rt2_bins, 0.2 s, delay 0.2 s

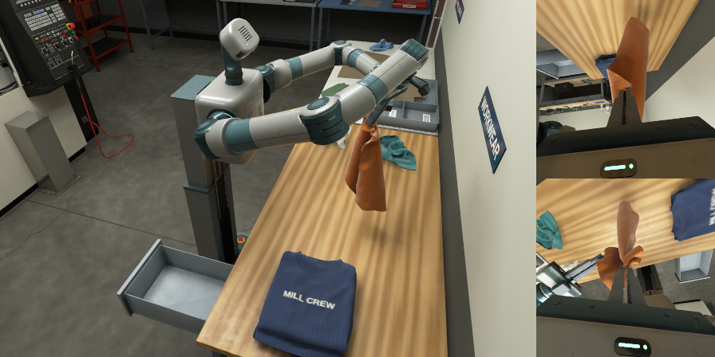R 555 -13 1330, -30 17 -94, -49 -87 -1, 8. L 554 90 1214, 0 -83 -56, 100 0 0, 3. Base. Camera 576 -1112 1941, -26 73 -63, 95 32 -2

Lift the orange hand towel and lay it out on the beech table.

0 127 121 127 129 131 110 246 126 129 135 143 128 128 248 128 128 128
